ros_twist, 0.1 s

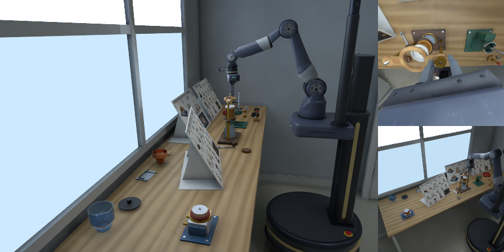R 533 19 1060, 0 0 -100, 25 -97 0, 38. Base. Camera 298 1743 1420, 27 -91 -31, -96 -28 -4

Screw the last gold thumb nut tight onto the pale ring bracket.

twist: {linear: {x: -0.006, y: -0.043, z: 0.071}, angular: {x: -0.01, y: 0.01, z: 0.26}}
gripper: {position: 0.038}
cmd_vel: {linear: {x: 0.000, y: 0.000}, angular: {z: 0.00}}
